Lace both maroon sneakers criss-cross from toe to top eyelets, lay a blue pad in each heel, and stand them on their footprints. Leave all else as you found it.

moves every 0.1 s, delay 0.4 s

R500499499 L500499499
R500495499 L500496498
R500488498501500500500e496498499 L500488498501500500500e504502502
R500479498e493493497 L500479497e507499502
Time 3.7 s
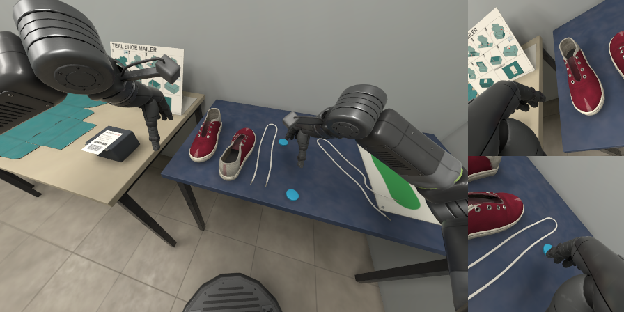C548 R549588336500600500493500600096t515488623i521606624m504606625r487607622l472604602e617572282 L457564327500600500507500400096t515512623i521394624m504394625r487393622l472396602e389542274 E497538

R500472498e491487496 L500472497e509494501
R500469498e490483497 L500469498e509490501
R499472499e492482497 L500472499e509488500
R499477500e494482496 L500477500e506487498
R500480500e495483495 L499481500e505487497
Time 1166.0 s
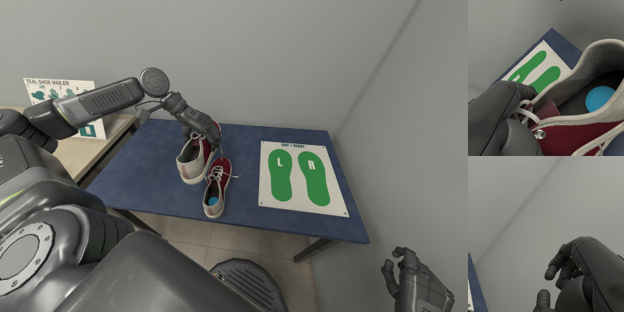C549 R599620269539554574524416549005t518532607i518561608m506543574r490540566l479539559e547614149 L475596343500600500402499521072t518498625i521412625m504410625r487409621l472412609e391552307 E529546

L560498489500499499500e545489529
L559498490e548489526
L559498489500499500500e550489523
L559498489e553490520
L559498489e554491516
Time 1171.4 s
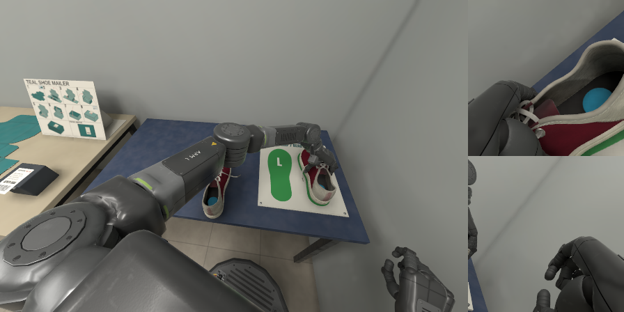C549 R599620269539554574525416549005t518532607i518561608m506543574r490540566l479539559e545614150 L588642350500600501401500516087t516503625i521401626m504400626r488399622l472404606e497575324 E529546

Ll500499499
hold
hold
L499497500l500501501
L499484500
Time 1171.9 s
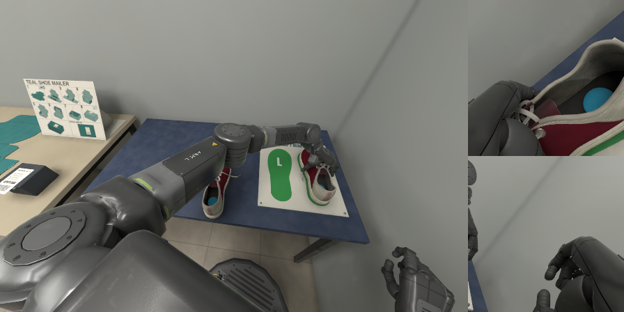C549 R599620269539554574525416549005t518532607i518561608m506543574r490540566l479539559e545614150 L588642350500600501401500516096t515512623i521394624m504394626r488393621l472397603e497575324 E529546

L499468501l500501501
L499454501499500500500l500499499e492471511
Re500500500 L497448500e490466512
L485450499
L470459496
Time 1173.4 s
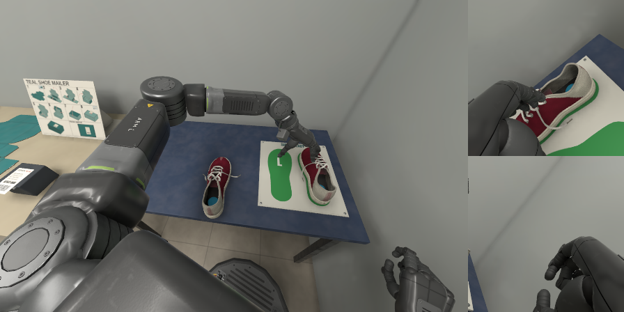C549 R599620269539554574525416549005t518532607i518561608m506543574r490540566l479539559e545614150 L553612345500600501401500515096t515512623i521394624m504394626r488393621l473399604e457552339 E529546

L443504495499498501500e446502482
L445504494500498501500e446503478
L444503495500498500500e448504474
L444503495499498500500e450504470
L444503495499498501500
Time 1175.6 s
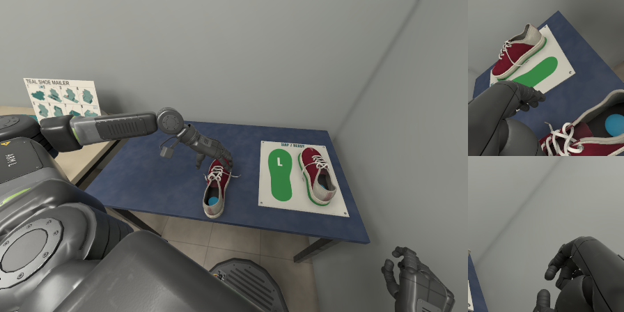C549 R599619269539554574525416549005t518532607i518561608m506543574r490540566l479539559e546614150 L480616336500600500400500506096t515512623i521394624m504394626r488393621l473399604e389555305 E529546

L500542500
L501543501500500499500
L500539500
L501532500
L501527500
L502523500e507502508
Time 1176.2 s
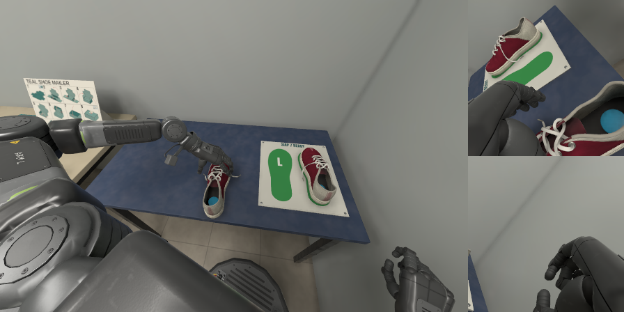C549 R599620269539554574525416549005t518532607i518561608m506543574r490540566l479539559e546614150 L480626336500600500400500506096t515512623i521394624m504394626r488393621l473399604e390556307 E529546

L501514501
L501504501
hold
Lt500498501i500503501m500503500r500503500l499504502
Lt500496501i500505501m500505499r500505500l499505503
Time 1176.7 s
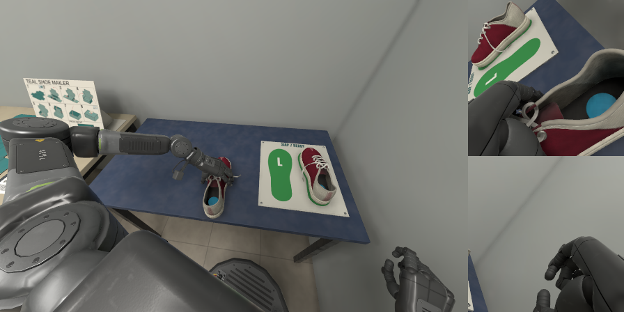C549 R599619269539554574525416548005t518532607i518561608m506543574r490540566l479539559e546614150 L480642336501600500400501505096t515512623i521394624m504394626r488393621l473399604e394559311 E529546

Lt500495501m500504500r500505500l499505503
Lt500493501i500506500m500505500r500505500l500505502
Li500506500m500506500r500505500
Lt500500501i500506500r500505500l500501500
Li500506500m500505500r500505500
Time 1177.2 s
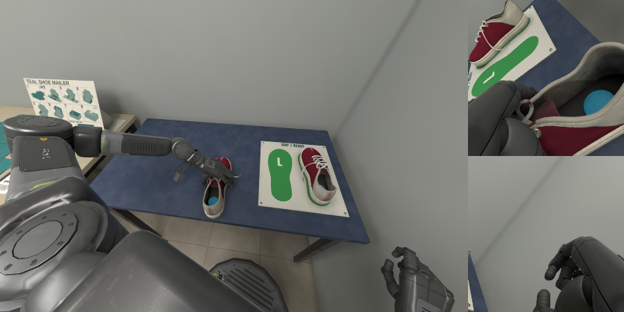C549 R599620269539554574525416549005t518532607i518561608m506543574r490540566l479539559e546614150 L480644336501600500400501505096t515511623i521397625m504397625r488396621l473403606e394559311 E529546

Li500506500m500505500r500506500
Li500506500m500505500r500506500
Li500506500m500505500r500505500
Li500506500m500505500r500505500
Li500506500m500505500r500501500
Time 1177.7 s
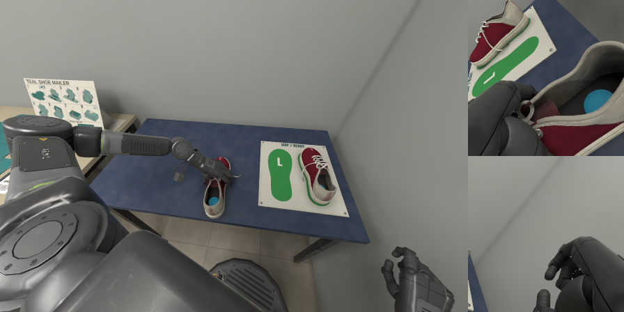C549 R599620269539554574525416549005t518532607i518561608m506543574r490540566l479539559e546614150 L480643336501600500400501506088t516508624i521406625m504404625r488404621l472406607e394559311 E529546

Li500505500m500505500r500499500
Li500501500m500505500
Lt500493501i500503500m500501500r500501500l499501501
L501500501t501480503i500509500m500504500r500503500l499502501
Lt501467502i500515498m500507499r500504500
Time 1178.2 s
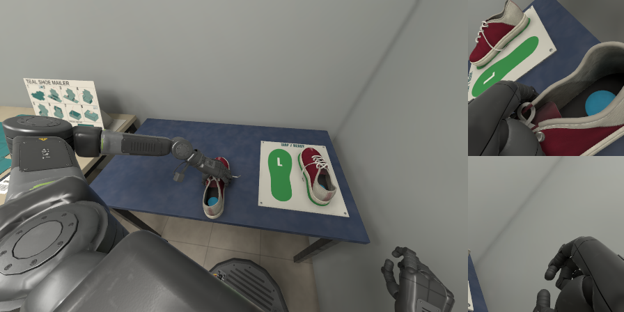C549 R599620269539554574525416548005t518532607i518561608m506543574r490540566l479539559e546614150 L480644336501600500400501506080t515508624i521415625m504412625r488411621l473408608e394559311 E529546

Lt501464501i500518498m500510499r500505500l500502501
hold
Lt501466500
Lr500505500
hold
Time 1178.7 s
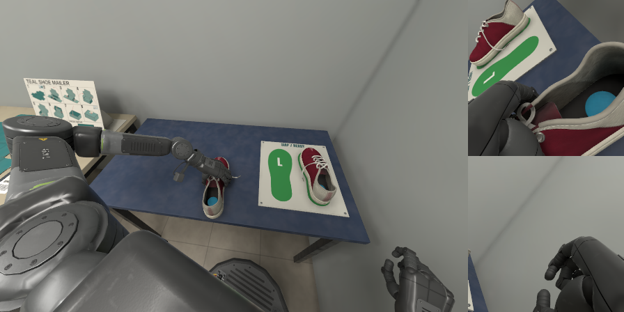C549 R599620269539554574525416549005t518532607i518561608m506543574r490540566l479539559e546614150 L480644336501600500400501505074t515504625i521417625m504414625r488411621l472409609e394559311 E529546

hold
L501489500
L502477500
L505462502
L508452502
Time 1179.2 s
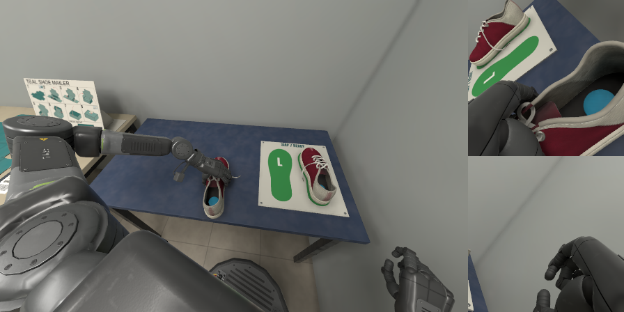C549 R599620269539554574525416549005t518532607i518561608m506543574r490540566l479539559e546614150 L480644336501600500400501505073t516503625i521417625m504414625r488412621l472410609e394559312 E529546

L512446503
L517447502
L529456499499501501500
L542468497500502501500e525490527
L552482494500503500500e536490534
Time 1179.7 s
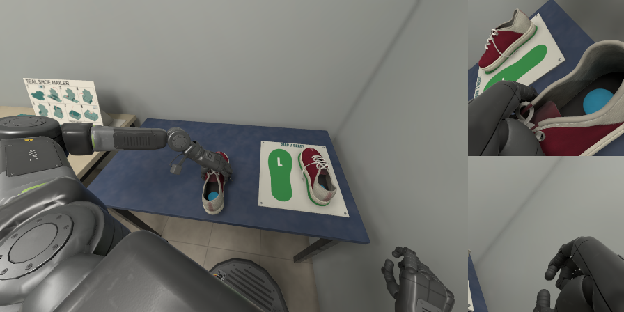C549 R599619269539554574525416548005t518532607i518561608m506543574r490540566l479539559e546614149 L481631336501600500400501505072t517503625i521417625m504414625r488412621l472410609e392557308 E529546

L556491494500504500500e543491536
L557497492500504500500e547494534
L557498493500504500500e550494531
L557498492500504499500e552495527
L557498492500503499500e554496523
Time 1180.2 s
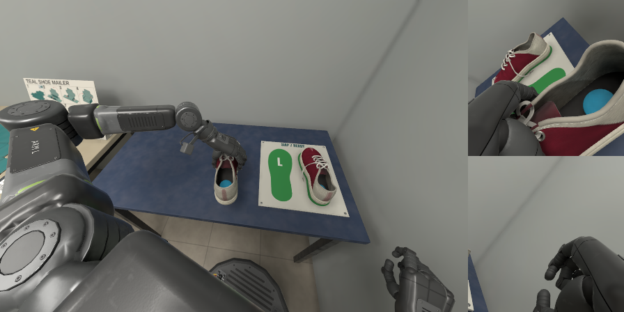C549 R599620269539554574525416549005t518532607i518561608m506543574r490540566l479539559e546614150 L497612336500600500400500508072t517503625i521417625m504414625r488412621l472410609e400552317 E529546

L557498492500503500500e554497519
Re501500500 L555499494500503500500e554498515
L550506500501503499500e549503510
Re497501501 L542514506501502499500e543509507
L531520514e533514504
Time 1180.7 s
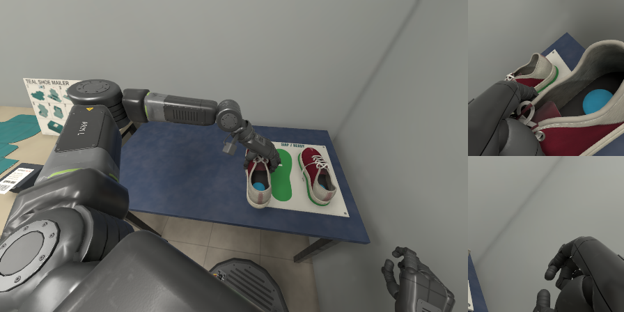C549 R599619269539554574525416549005t518532607i518561608m506543574r490540566l479539559e545614150 L524612332500600499401500515072t517503625i521417625m504414625r488412621l472410609e425549333 E529546

Re495503502 L522525519e524518502
L513524522e515520500
Re503498498 L508523522e511517499
L504522523e508516499
L503522523e509517499
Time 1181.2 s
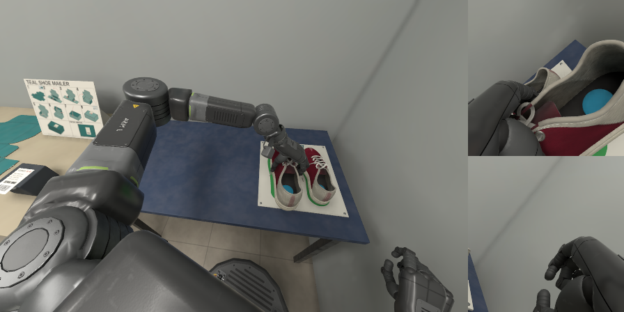C549 R599620269539555574525416549005t518532607i518561608m506543574r490540566l479539559e544614150 L547617333500600500402500519072t517503625i521417625m504414625r488412621l472410609e448552339 E529546

L502521524e510518499
Re501500500 L503522522e510518498
L503520520e510516497
L503516517e509513497
L501509510e507508499
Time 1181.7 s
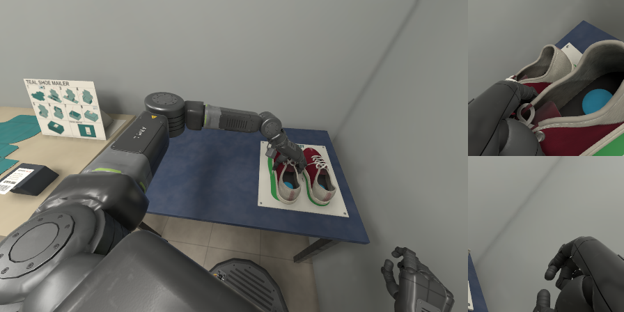C549 R599620269539555574525416549005t518532607i518561608m506543574r490540566l479539559e545614150 L552630345500600499402500518072t517503625i521417625m504414625r488412621l472410609e455562338 E529546

L500503504e502503500
Re500500500 Le500499500
hold
hold
hold
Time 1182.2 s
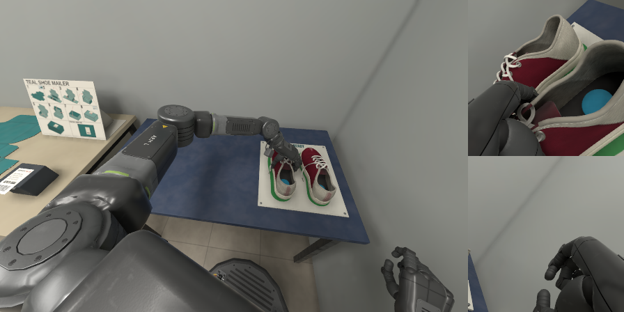C549 R599620269539555574525416549005t518532607i518561608m506543574r490540566l479539559e545614149 L553639353500600499402500519072t517503625i521417625m504414625r488412621l472410609e459569337 E529546

hold
L499498500
hold
L499498500
hold
hold
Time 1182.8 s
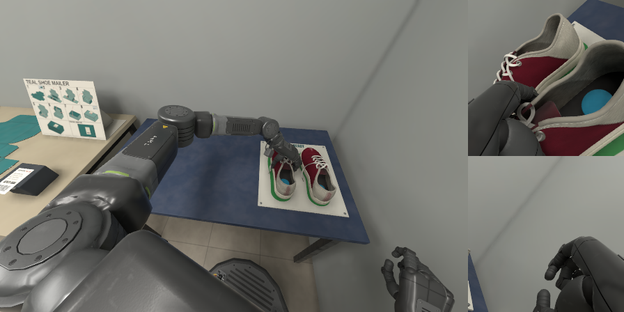C549 R599620269539554574525416549005t518532607i518561608m506543574r490540566l479539559e545614149 L553639354500600500402500518072t517503625i521417625m504414625r488412621l472410609e459569337 E529546

L498501501
L497504502
L497506503
L497506503
hold
hold
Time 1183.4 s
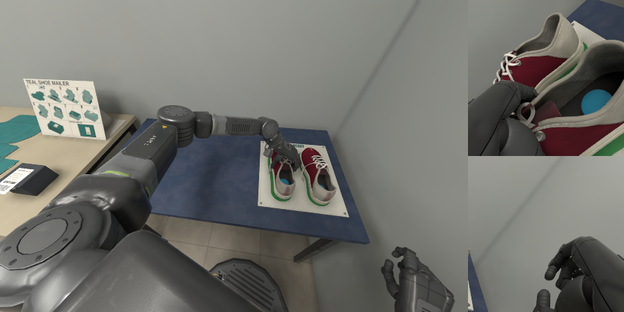C549 R599620269539554574525416549005t518532607i518561608m506543574r490540566l479539559e545614150 L552640354500600500402500518072t517503625i521417625m504414625r488412621l472410609e459569337 E529546

hold
hold
L499501500t499470501i499515499m500507499r500502500l501500500
Lt499486502i499500502m500496501r500496501l500494498
Lt498503500i500486501m500484500r500485501l500489495
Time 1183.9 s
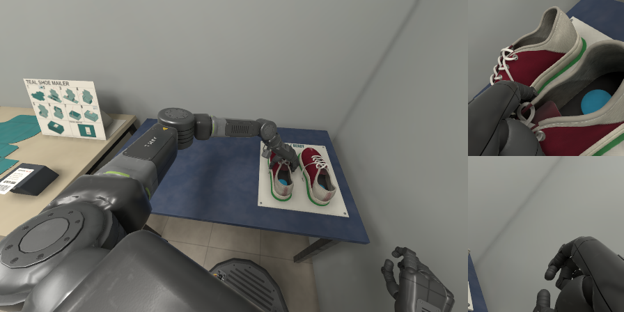C549 R599620269539554574525416549005t518532607i518561608m506543574r490540566l479539559e545614150 L551642355500600500402500518072t517503625i521417625m504414625r488412621l472410609e459571337 E529546

Lt498510498i500482499m500483500r500486500
Lt498513497i500483498m500484499r500489499l500493496
Li500490497m500493499r500493499l499494497
Lt500503499
Lr500498500
Lt500499500l500498499
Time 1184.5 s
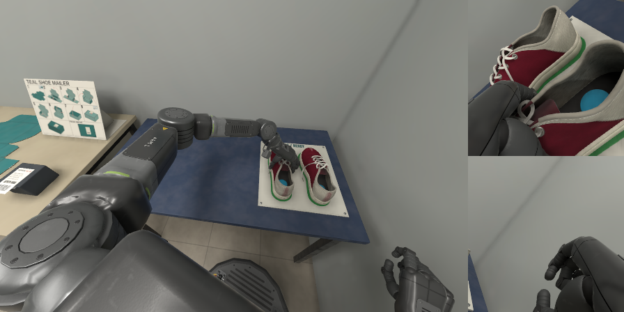C549 R599620269539554574525416549005t518532607i518561608m506543574r490540566l479539559e546614150 L551642355500600500402500518088t516505625i521404627m504401626r487400623l473402606e459571337 E529546

hold
Lt500499500
hold
hold
hold
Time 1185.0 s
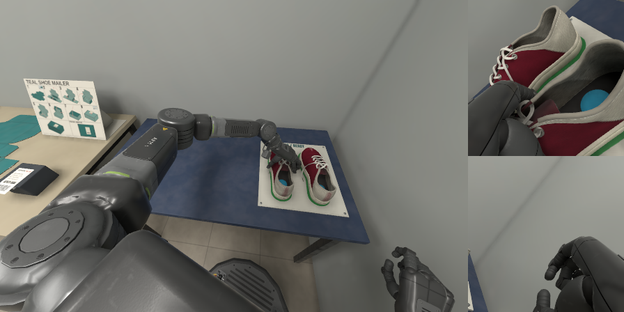C549 R599620269539554574525416549005t518532607i518561608m506543574r490540566l479539559e545614150 L551642355500600500402500518096t515513623i521398625m504394625r487393622l472396602e459571337 E529546

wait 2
L500491501
L500476501
L500460501e493477504
L500450500e492471504
L492449497e486471504
Re500500500 L478455492e471474502
L463466488e458479499
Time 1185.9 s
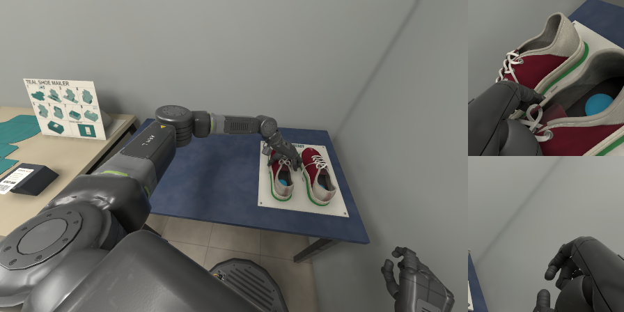C549 R599620269539554574525416549005t518532607i518561608m506543574r490540566l479539559e545614150 L551636355500600500402500518096t515512623i521398625m504394625r487393622l472396602e458569337 E529546

L453477484e450485495
L448485482e445490491
L447488481e445493487
L447488482e445494483
L448487482e449495480
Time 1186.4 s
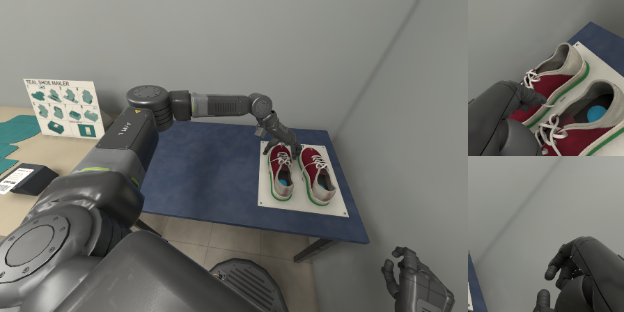C549 R599620269539554574525416549005t518532607i518561608m506543574r490540566l479539559e546614150 L541615351501600500402500518096t515512623i521398625m504394625r487393622l472396602e447556338 E529546

L449487482499501500500e449497476
L452488483e453498474
L460490487
L471493490
L484496495
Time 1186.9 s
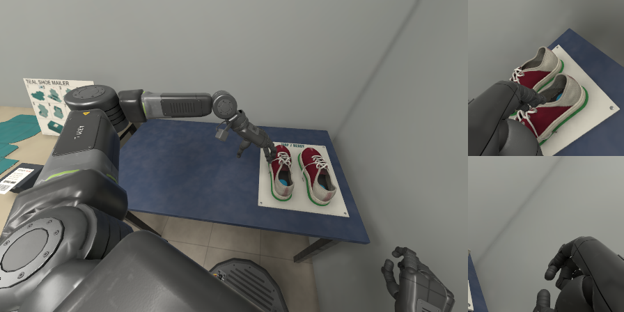C549 R599620269539554574525416548005t518532607i518561608m506543574r490540566l479539559e546614150 L515609341501600500402501518096t515512623i521398625m504394625r487393622l472396602e420552331 E529546

hold
hold
hold
hold
hold
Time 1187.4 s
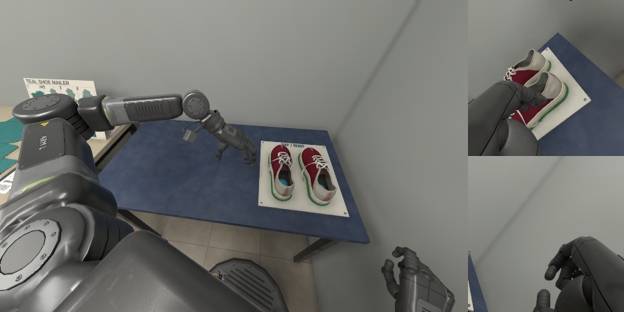C549 R599619269539554574525416548005t518532607i518561608m506543574r490540566l479539559e545614150 L499605335501600500402501519096t515512623i521398625m504394625r487393622l472396602e403552320 E529546

hold
L502500501
hold
hold
hold
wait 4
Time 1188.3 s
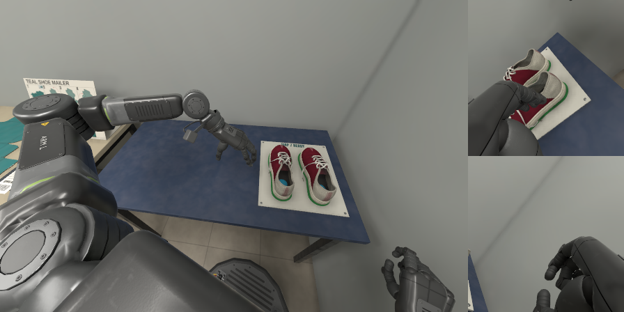C549 R599619269539554574525416548005t518532607i518561608m506543574r490540566l479539559e545614150 L500605336501600500402501519096t515512623i521398625m504394625r487393622l472396602e403552320 E529546

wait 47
Rt500497499i499503500
Rt499492501i498509500
Rt499487500i498514500
Rt498486504i498516504
Rt497485510i498517512
Rt498485515i499517517
Rt502481513i500514512
Rt502481508i500515505
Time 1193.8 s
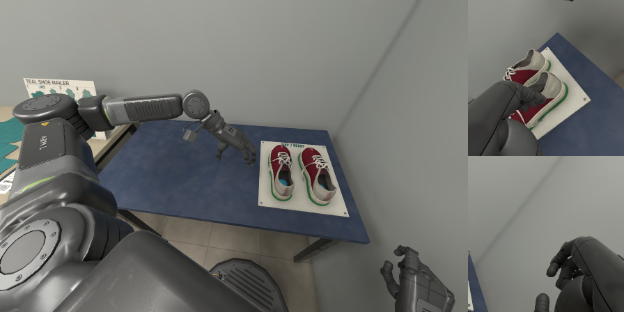C549 R599619269539554574525416549017t517525607i517570608m506543574r490540566l479539559e545614150 L500605336501600500402501519096t515512623i521397625m504394625r487393622l472396602e403552320 E529546

Rt502483501i500512499
Rt498490499i500509498
hold
hold
Ri500501500
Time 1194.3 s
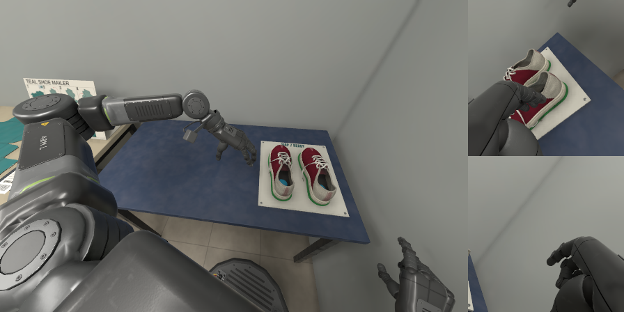C549 R599619269539554574525416549057t517498624i515596625m506543574r490540566l479539559e545614150 L500605336501600500402501519096t515512623i521397625m504394625r487393622l472396602e403552320 E529546

hold
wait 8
R503501501
hold
R503501501
R502500501
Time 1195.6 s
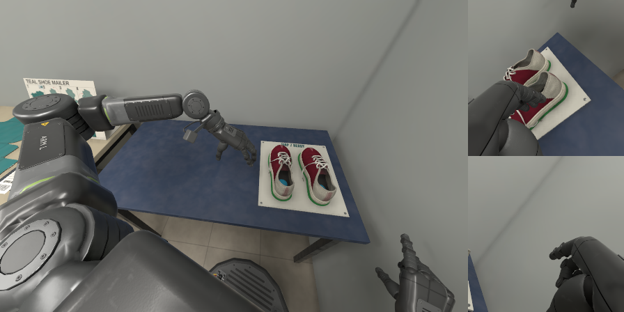C549 R599619269539554574525416549072t515488623i515606623m506543574r490540566l479539559e545614150 L500605336501600500402501519096t515512623i521396625m504394625r487393622l472396602e403552320 E529546

hold
hold
hold
hold
hold
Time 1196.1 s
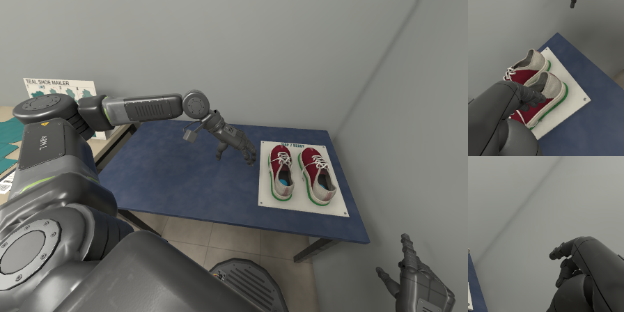C549 R600620269539554574525416549072t515488623i515606623m506543574r490540566l479539559e546614150 L500605336501600500402501519096t515512623i521396625m504394625r487393622l472396602e403552320 E529546

hold
hold
hold
hold
hold
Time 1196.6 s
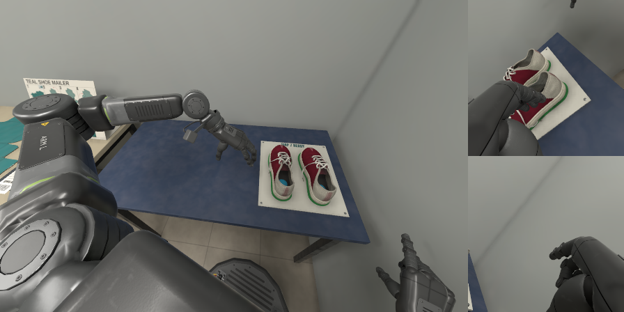C549 R600620269539554574525416548072t515488623i515606623m506543574r490540566l479539559e546614150 L500605336501600500402501519096t515512623i521396625m504394625r487393622l472396602e403552320 E529546

hold
hold
hold
hold
hold
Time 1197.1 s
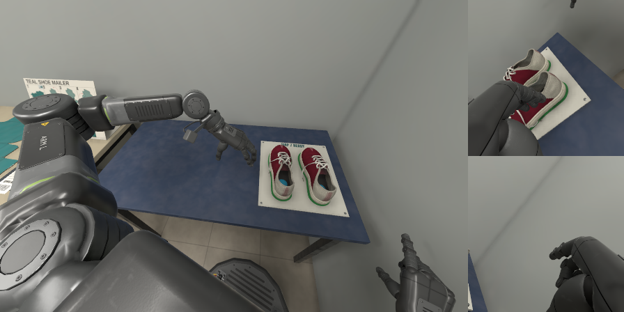C549 R600620269539554574525416548072t515488623i515606623m506543574r490540566l479539559e546614150 L500605336501600500402501519096t515512623i521396625m504394625r487393622l472396602e403552320 E529546

done
